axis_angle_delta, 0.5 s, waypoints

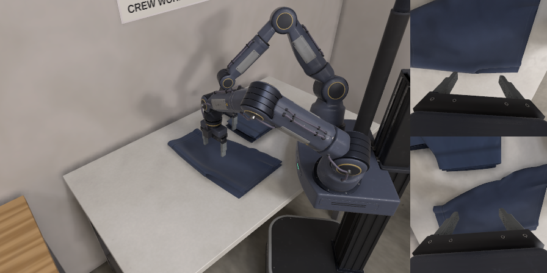R 488 -178 148, 0 0 -100, -77 64 0, 95. L 517 4 149, 0 0 -100, -77 63 0, 97. Base. Camera 359 970 983, 15 -77 -62, -99 -16 -5

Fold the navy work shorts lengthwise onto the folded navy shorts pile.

right position: -6.4 2.4 -6.9; rotation: 0.06 -0.01 -1.00 0.9; gripper: 9.1
left position: 3.2 -1.2 -7.0; rotation: -0.20 -0.20 -0.96 1.0; gripper: 9.2
base: 0.0 0.0 0.0
